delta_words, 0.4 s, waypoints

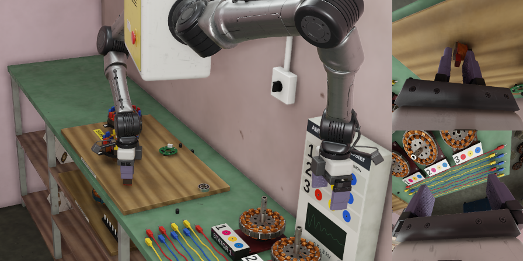R 337 758 1324, 0 100 0, 24 0 -97, 94. L -189 1029 1888, 0 100 0, 1 0 100, 22. Base. Camera 1893, 1 42 91, 100 -4 0

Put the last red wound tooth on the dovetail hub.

R right 0 L right 0 close 21
